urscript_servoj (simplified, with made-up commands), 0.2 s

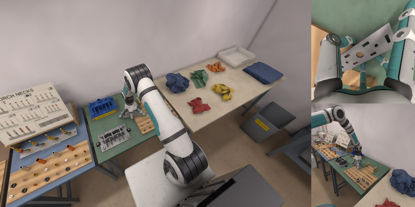R joints -3 62 86 1 32 24, 637 34 818, 0 1 -100, 93 -37 -1, 74, tips 0 -45 147, 111 -36 131, 26 36 147, -26 36 147, -110 -36 132. Torso joints 793. Base. Camera 10 151 1733, 54 -30 -79, -48 -88 0
servoj([-0.0536, 1.0783, 1.5044, 0.0139, 0.5599, 0.4206])
rq_move(136)
set_thumb([0.000, -0.045, 0.147])
set_index([0.111, -0.036, 0.131])
set_middle([0.026, 0.036, 0.147])
set_ring([-0.026, 0.036, 0.147])
set_little([-0.110, -0.036, 0.132])
set_torso([0.793])
set_base([0.000, 0.000, 0.0000])

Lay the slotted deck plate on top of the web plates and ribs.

servoj([-0.0536, 1.0800, 1.5022, 0.0138, 0.5603, 0.4209])
rq_move(144)
set_thumb([0.000, -0.041, 0.147])
set_index([0.113, -0.037, 0.129])
set_middle([0.024, 0.034, 0.147])
set_ring([-0.024, 0.033, 0.147])
set_little([-0.113, -0.037, 0.129])
set_base([0.000, 0.000, -0.0001])
